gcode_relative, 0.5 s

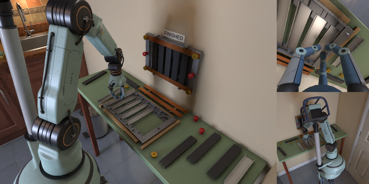R 340 180 66, 2 -6 -100, -6 100 -6, 13, tips 0 -15 147, 13 7 147, -12 8 147. Base. Camera -67 -503 677, 50 63 -59, 78 -63 -2

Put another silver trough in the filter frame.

G91 G1 X-12.0 Y101.3 Z-0.2 A2.2 B0.9 C3.9 S12.9
